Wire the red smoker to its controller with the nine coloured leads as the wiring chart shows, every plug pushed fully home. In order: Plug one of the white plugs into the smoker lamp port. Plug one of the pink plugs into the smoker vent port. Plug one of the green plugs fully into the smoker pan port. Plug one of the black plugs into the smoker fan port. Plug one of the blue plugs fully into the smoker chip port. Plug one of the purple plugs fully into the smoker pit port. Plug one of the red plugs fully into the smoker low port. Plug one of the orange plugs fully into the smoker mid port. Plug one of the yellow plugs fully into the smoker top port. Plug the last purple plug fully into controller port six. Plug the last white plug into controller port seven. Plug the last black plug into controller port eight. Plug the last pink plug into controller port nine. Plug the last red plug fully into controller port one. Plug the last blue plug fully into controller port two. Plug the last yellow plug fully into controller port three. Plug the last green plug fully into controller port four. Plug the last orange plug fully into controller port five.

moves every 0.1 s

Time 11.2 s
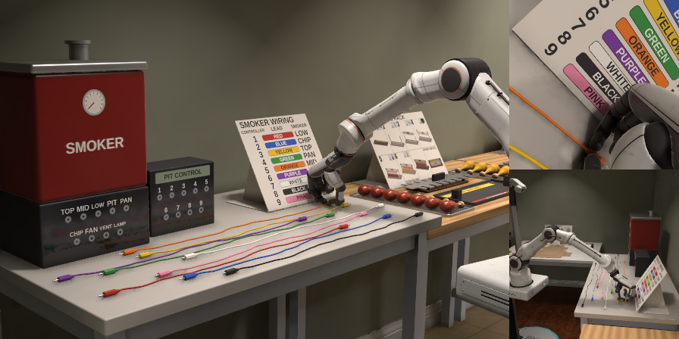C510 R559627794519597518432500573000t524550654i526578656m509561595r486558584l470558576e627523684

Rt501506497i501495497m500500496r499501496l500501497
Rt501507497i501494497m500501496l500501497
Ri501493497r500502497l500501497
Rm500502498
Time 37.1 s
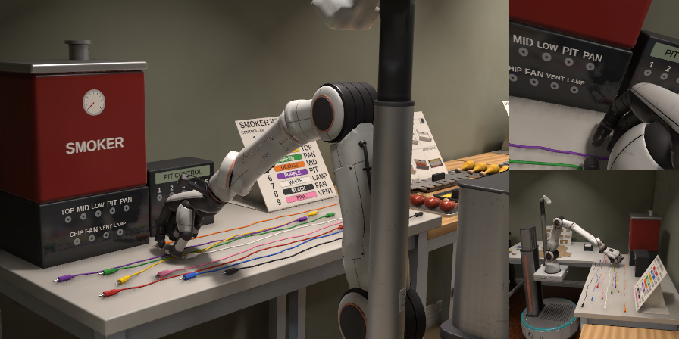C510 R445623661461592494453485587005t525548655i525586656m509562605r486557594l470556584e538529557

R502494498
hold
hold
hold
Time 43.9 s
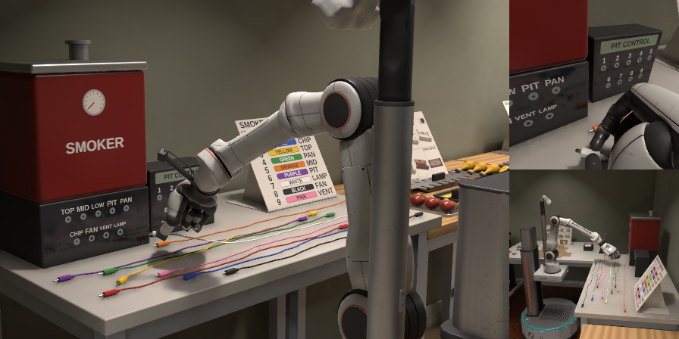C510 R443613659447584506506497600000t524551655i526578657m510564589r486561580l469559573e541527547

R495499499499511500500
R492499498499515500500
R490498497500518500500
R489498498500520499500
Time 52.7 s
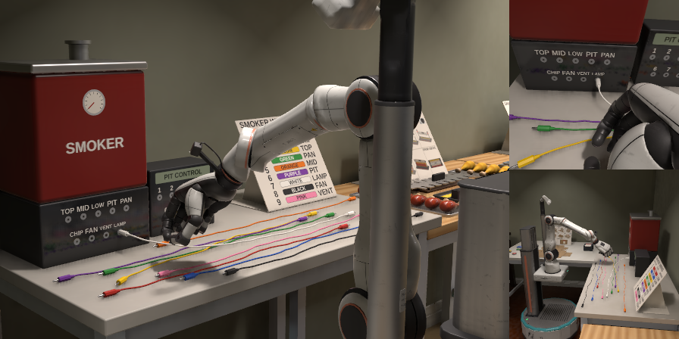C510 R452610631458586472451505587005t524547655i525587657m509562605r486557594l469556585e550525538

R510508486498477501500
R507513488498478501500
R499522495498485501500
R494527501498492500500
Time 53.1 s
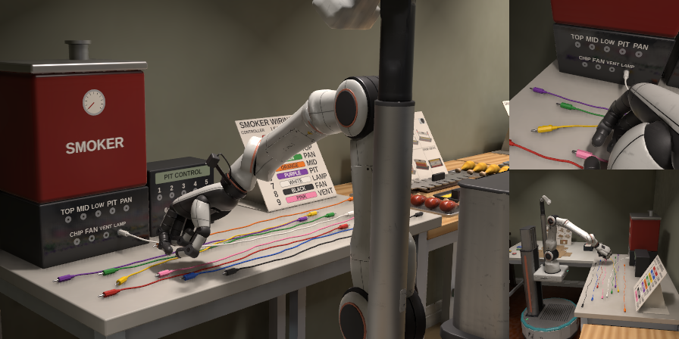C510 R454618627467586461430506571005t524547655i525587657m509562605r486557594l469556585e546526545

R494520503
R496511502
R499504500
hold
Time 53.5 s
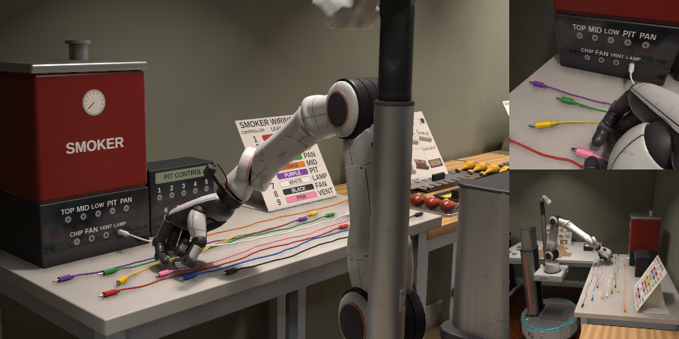C510 R452622627467585459429506570005t524547655i525587657m509562605r486557594l469556585e543527550

hold
R499500500
R497502500
R494506499500499500500
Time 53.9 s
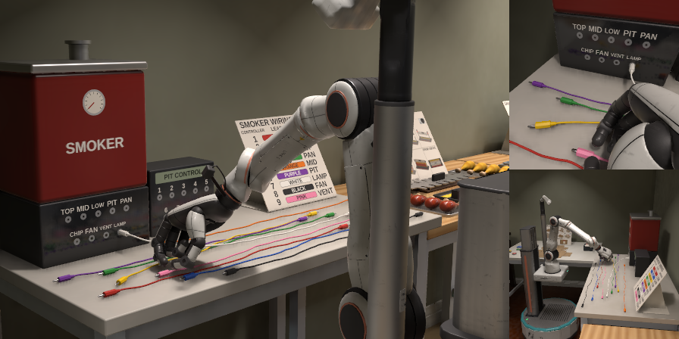C510 R451623627467585459429506570005t524547655i525587657m509562605r486557594l469556585e543527550

R493508498
R494509499
R496508499
R498505499
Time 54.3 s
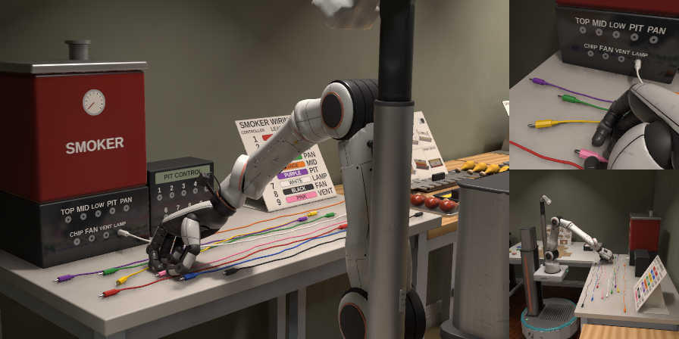C510 R449627627468585459428506569005t524547655i525587657m509562605r486557594l469556585e541528553

R500503499
hold
R501503499
hold
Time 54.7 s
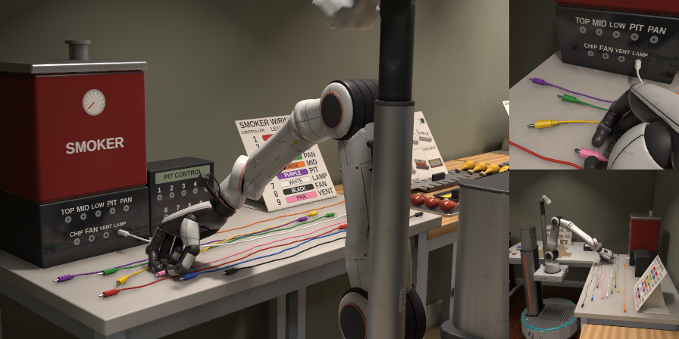C510 R448627627468585459428506570005t525548655i526586656m509562605r486557594l469556585e541528553

hold
R501502499t500502500i500498501
Rt500504500i500496501
R501501499t500501500
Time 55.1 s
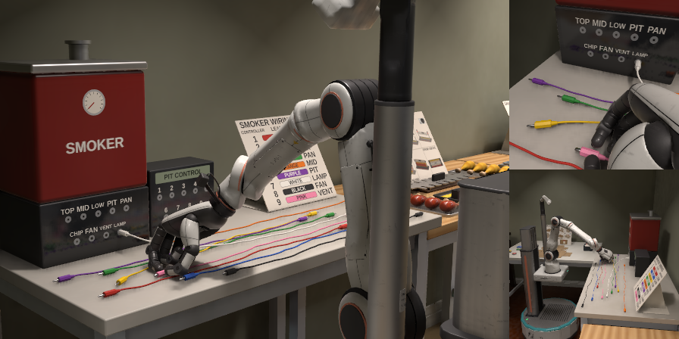C510 R448627627468585459428506570001t525550655i526583657m509562605r486557594l469556585e541528553

Rt500498500i500495500
Ri501495500
R501500498i501495500
Ri500495500
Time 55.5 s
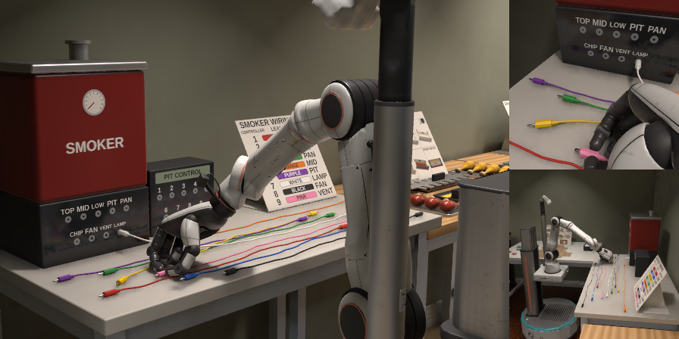C510 R448627627468585459428506570001t525547655i527578657m509562605r486557594l469556585e541528553

Rt500501500i500498500
R501500500t500505499i500498499m500500499r500500499l501500499
Rt501508498i501496498m500500495r500500496l501501496
hold
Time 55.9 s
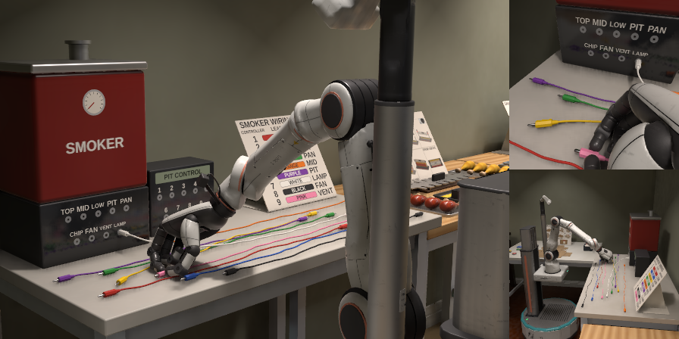C510 R449627627468585459428506570000t525549655i527577657m509562602r486557591l470556582e541528553

Rt501507497i501495497m500500495r500500496l501501496
Rt501507497i501494497m500500496r500500496l501501497
Rt500508497i501493496m500500496r500501496l501501497
Rt500505498i500496498m500500496r500501496l500501497
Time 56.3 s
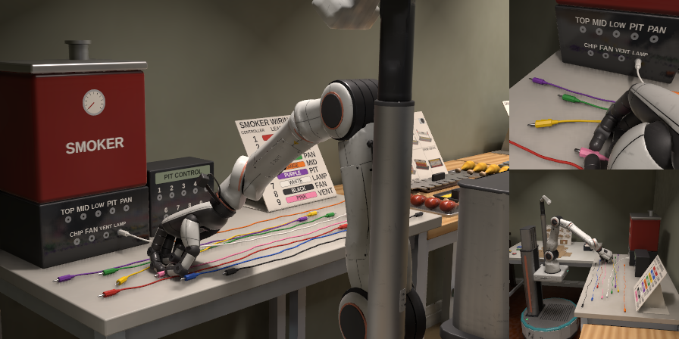C510 R449627627468585459428506570000t525550654i527577656m509562596r486558586l470558578e541528553

Rt500506498i500495498m500500496r500501496l500501497
Rt500507497i501494497m500500496r500501496l500501497
R501499500t501508497i502493496m500500496r500501496l500501497
R500496500m500501497l500501497
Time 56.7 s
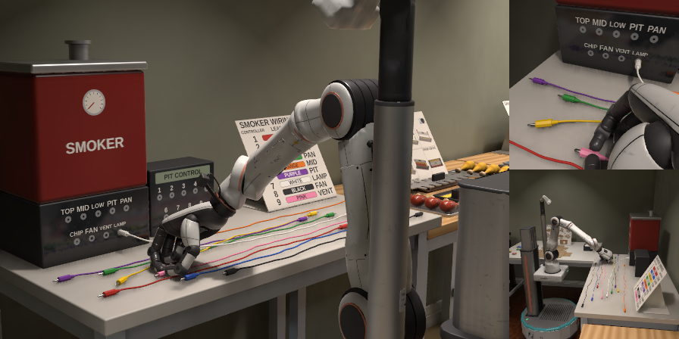C510 R449627627468585459429506570000t525550655i527577657m509562591r486559582l469559574e541528553

R500492500t501507497m500501497r500502498
R498484501500501501500t500504498i500496498m500502498r499502498
R496476504501503501500i499497498m500501500r499502499
R492471510502507501500i500497498r500501500l501499501
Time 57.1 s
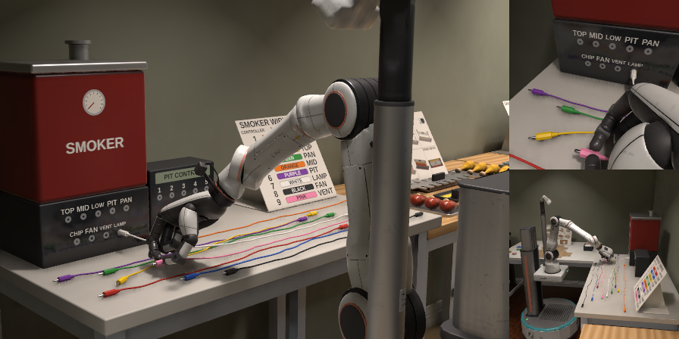C510 R447619629465585461431505572000t524550654i526577657m509564589r485561580l469560572e542527551

R488470513503512501500r500500501
R488476512504518501500i501495497
R491482509505522502500t501505498i501494497r500500499l500500499
R493487506505520502500t501506498i501493497m500500499
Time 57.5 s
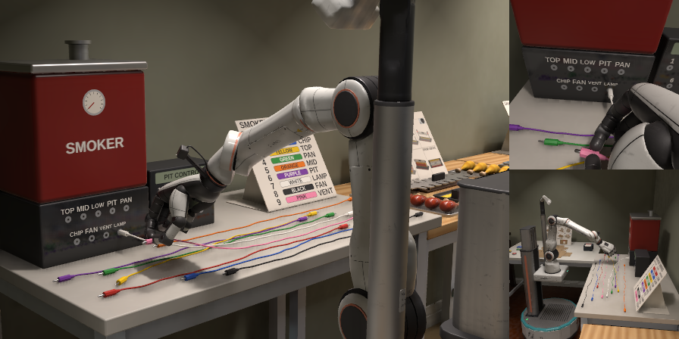C510 R442610635455586476453500588000t524550654i526577656m509564590r486560580l469559573e545526544

R495489505504517502500t501507497r500501499
R495491504504515501500t501508497i501492496
R495492504503513500500
R495493503503511501500t502509497i502492496
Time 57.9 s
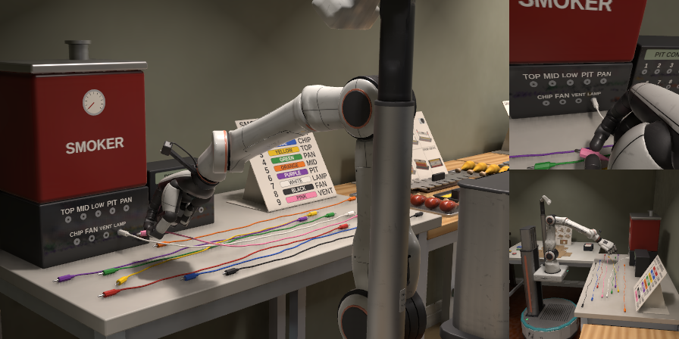C510 R439607638450586490473496596000t524550655i526577657m509564589r486561580l469559572e548525539

R496494503503511501500
R496495502503510500500
R496496503503510500500
R495497503502511500500
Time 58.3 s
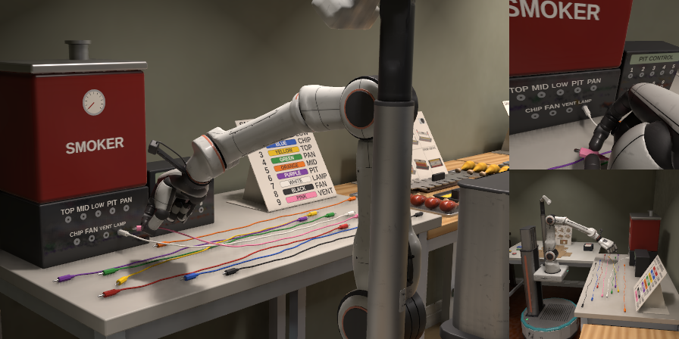C510 R437605640449586501489492599000t525551655i527577657m509564589r486561580l469559572e548525538

R495498503502512500500
R495498503503512500500
R495498504503512500500
R494499505503515500500
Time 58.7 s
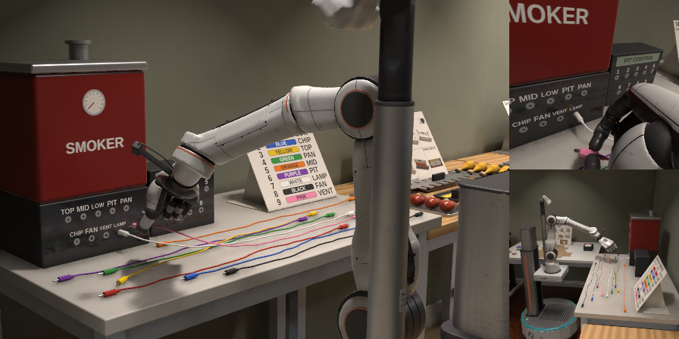C510 R435604642450586514508488599000t525551655i527577657m509564589r486561580l469559572e546525539

R492501507504520499500
R490504508505523499500
R488506509506525498500
R488510509506525498500
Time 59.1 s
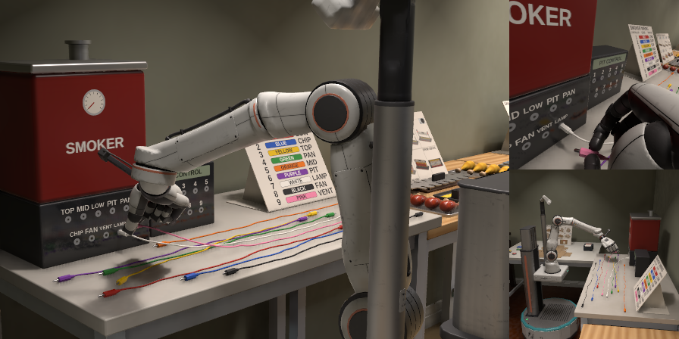C510 R431605647460584536541481589000t525551655i527577657m509564589r486561580l469559572e535527544

R487512509505525498500
R488514509505525498500
R488515510505523497500
R488516511503518498500
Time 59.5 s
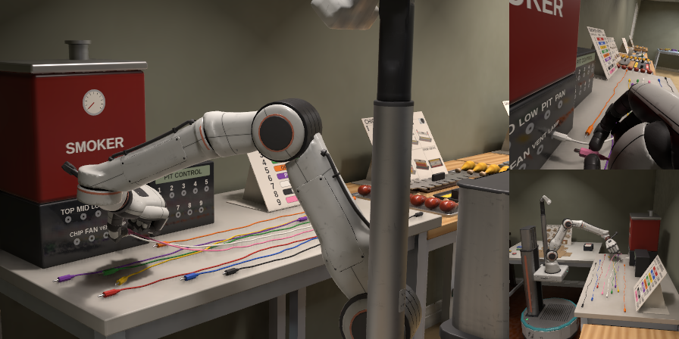C510 R426611653479582553568474569000t525551655i527577657m509564589r486561580l469559572e512536552

R488518512502511499500
R491517511501505499500
R493512508
R497505505
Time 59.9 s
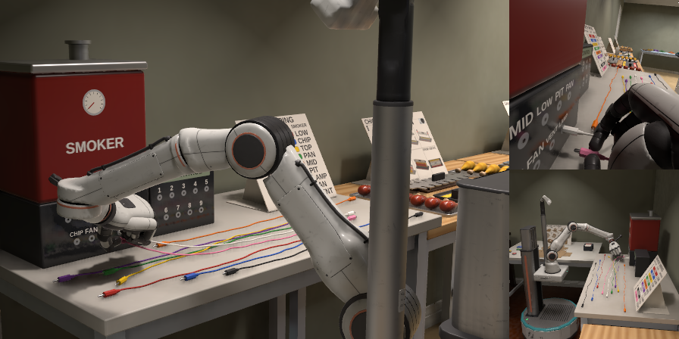C510 R422617657484582555572472563000t525551655i527577657m509564589r486561580l469559572e501545557

Rt501507496i501492496r499500499
Rt501505498i500495498
Rt501504498i500496498
Rm500500501r500500501l501500501
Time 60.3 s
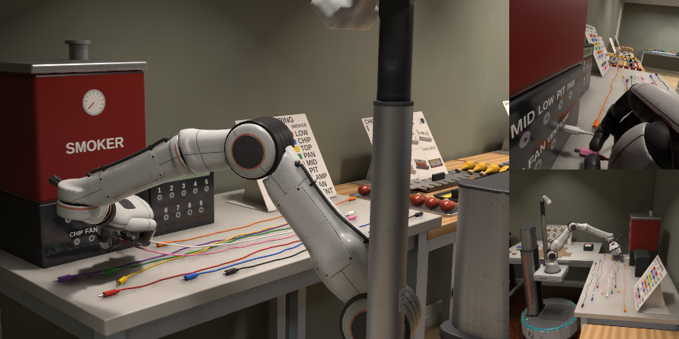C510 R422617657484582555572472563000t525550655i526577657m509564589r485561579l469559572e501545557

Rm500500502
hold
R501499501
R499498502
R496498505499500499500
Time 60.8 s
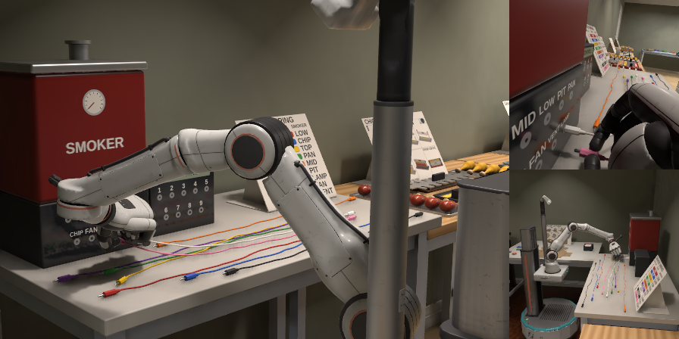C510 R421617658483582555572472563000t525550655i526577657m509564591r486561581l469559573e501545558

R493498508
R491498510499499499500
R492498509
R494499507
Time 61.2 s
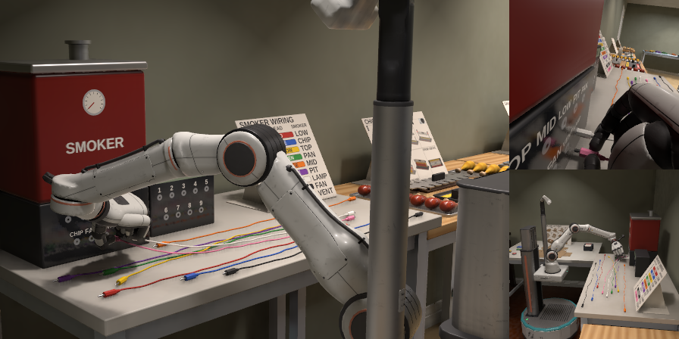C510 R418617661485583553571472564000t525550655i526577657m509564591r486561581l469559573e497549560

R496499504r500500501l501500501
R498498503500500500500
R499498502m500499501
R499499502
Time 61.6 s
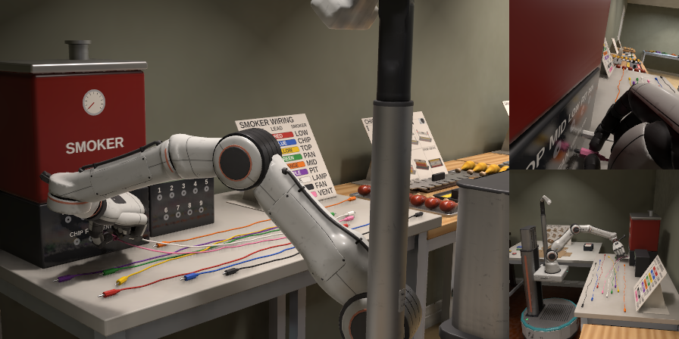C510 R416617663485583553571472564000t525550655i526577657m509564591r486561582l469559574e496551561

hold
Ri501495497
Rt501506498i501494497m500501499r500500499l500500499
Rt501506497m500501498r500500498
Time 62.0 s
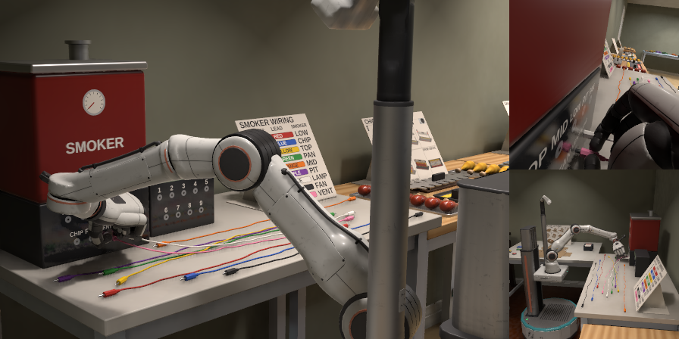C510 R416617663485583553571472564000t525550655i526577657m509563591r486561581l469559573e495551561

Rt501511495i502489494m500501500r500500499l501500500
R500499501t502518491i503483489m500500501r500500501
R499498502t503524487i505478485m500500501r500500501
R499498503i504477485m500500499r500500499
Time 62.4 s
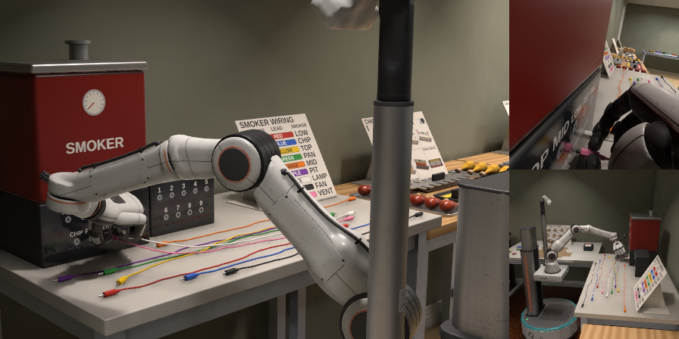C510 R415616664485583553571472564000t524551655i527577657m509564591r486561581l469559574e495551561

R499499502l500500499
R500499502m500500498
hold
hold
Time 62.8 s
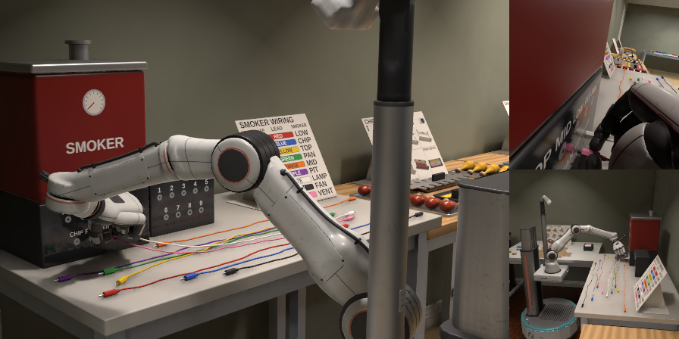C510 R415616664485583553571472564000t523551655i526577658m509564589r486560580l469559573e495552562

hold
hold
R499498503
R497498504
R497498504
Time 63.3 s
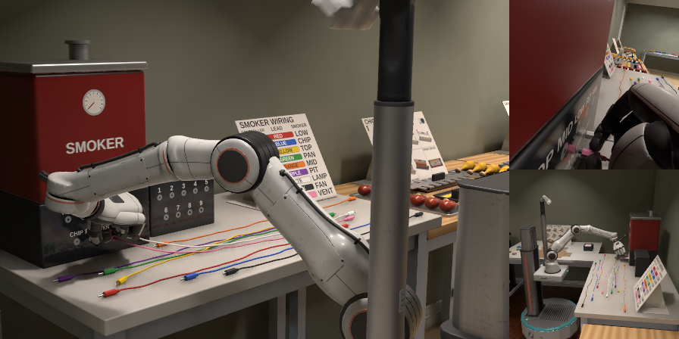C510 R415616664485583553571472564000t523551655i526577658m509564589r486560580l469559573e494552562

R497497505
R497498505
R496499505
R497499504t507523488i505476483r499501499
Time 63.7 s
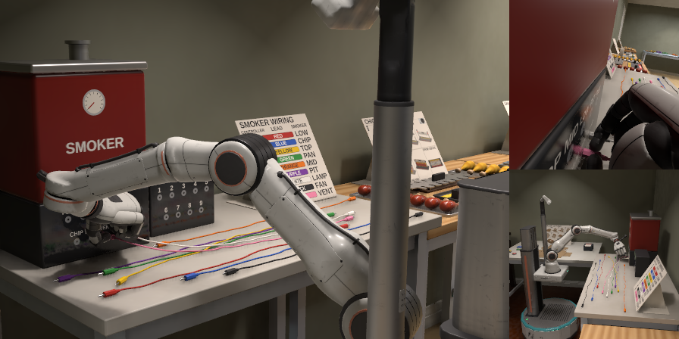C510 R414616665485583553571472564000t522551654i526577658m509564589r486560580l469559573e493553563

R498498504
hold
Rt506524487i505477484
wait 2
R500498502t503512495i503487493
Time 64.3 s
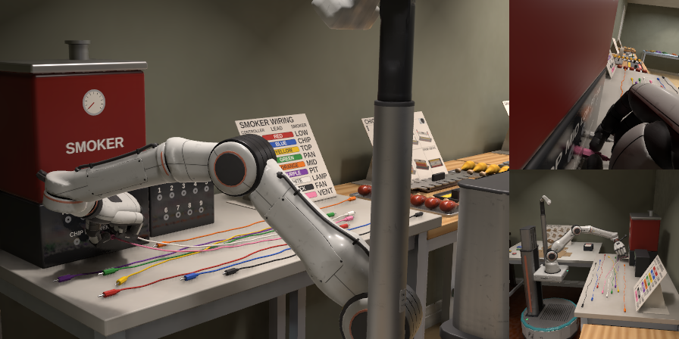C510 R413616665485583553571472564000t522552654i526577658m509564589r485561580l469559573e493553563

R502498501t501500500i500499500
R502498500t500499500i500501500
Rt500498500i499502500
R503496498t500498500i500503500
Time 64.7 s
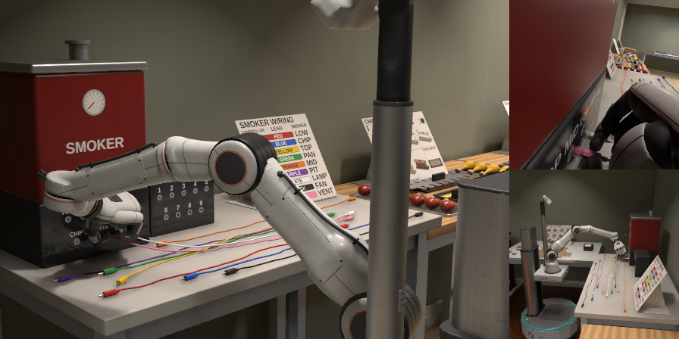C510 R414616665485583553571472564000t522550655i526579658m509564589r485561580l469559573e494553562

R504492495t500497500i499503500
R506484489t501495500i499508500m500499506r500497504l500499502
R510477484t502497500i499506499m500499508r501496505l501497508
R517472478500499500500t502500500m500499508r500497510l500499506
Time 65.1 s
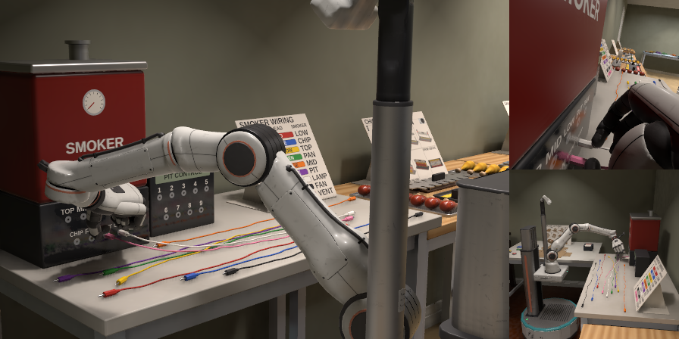C510 R417608659484583554571472565007t523545655i525586657m509563596r486558584l469556578e497548559

R522472475499497500500m499500508r500499507l501499503
R521480477497489500500m499499507r500500506l501500502
R515492481495481500500m500499505l501500502
R510500486494478500500m500500503r500500503l501500502
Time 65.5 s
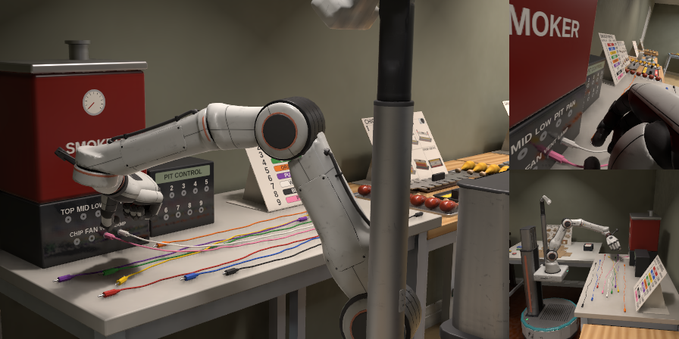C510 R423602650474585546556475579005t524547655i525587657m509561603r486557592l469557581e514536551

R507503488493477500500m500501503r500500502l500500502
R506504489493476500500r500500502l500500502
R505504489493476501500m500500501l500500502
R505503490493476501500
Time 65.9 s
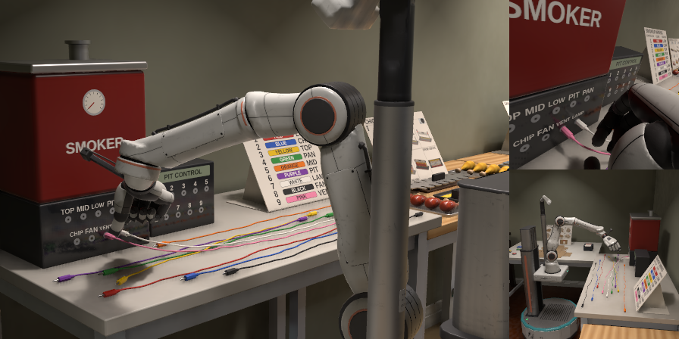C510 R424605644461588526525483595006t524547655i525587657m509562605r486557594l469556583e530529546

R505503490494476501500l501499501
R505503491495478501500l501499501
R504503492495480501500l501499501
R503502494495482501500
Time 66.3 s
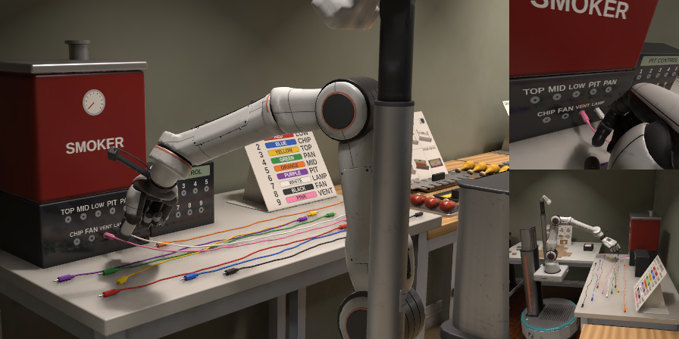C510 R425607638456589505493491599005t524547655i525587657m509562605r486557594l470555584e539527543

R502501496496485501500
R502501496497486500500
R502502496497487500500
R502502496496487501500
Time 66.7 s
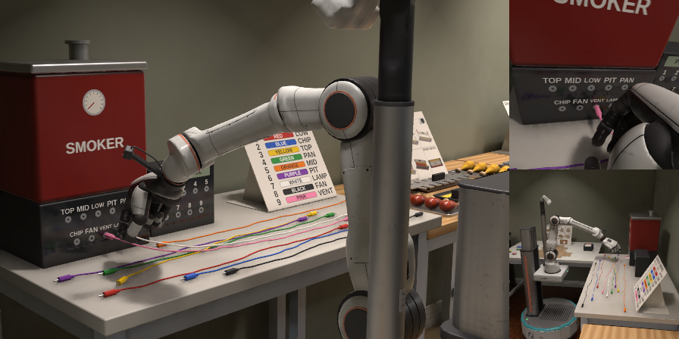C510 R425609635456589492472495596005t524547655i525587657m509562605r486557594l470555584e540526544

R503502496496487501500
R502502496497487501500
R501502495496486501500
R501503494495484500500
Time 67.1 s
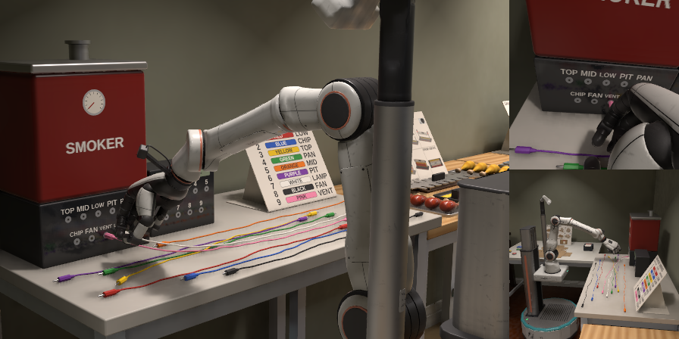C510 R426610632459588478453500588005t524547655i525587657m509562605r486557594l470555584e540527547

R501504493495482501500
R499508493495480501500
R496513494494479501500
R493520498495484501500
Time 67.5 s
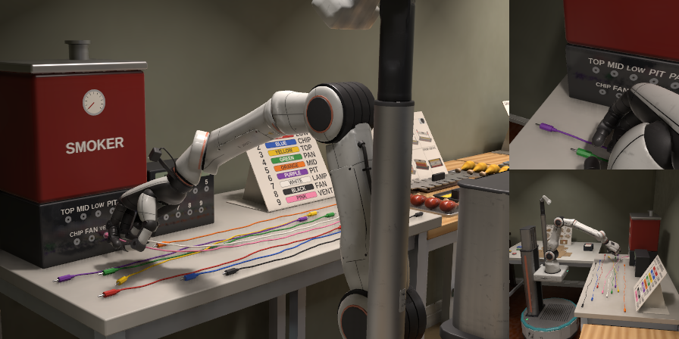C510 R425614629468586461430505571005t524547655i525587657m509562605r486557594l470555584e535529555

R491524502497491501500
R492521503
R495513502
R498505501
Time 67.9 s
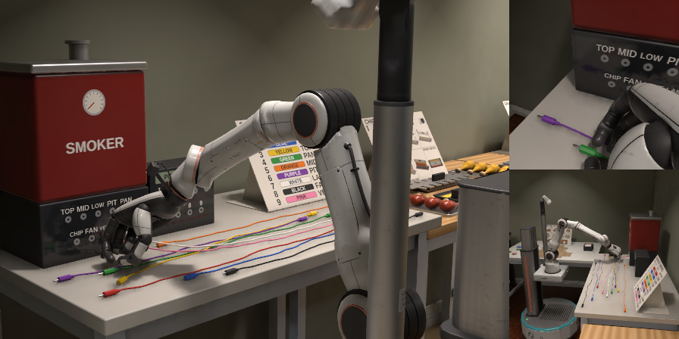C510 R422622629469585458426506567005t524547655i525587657m509562605r486557594l470555584e530533562

hold
hold
R500500500500501501500
R499500500501502501500
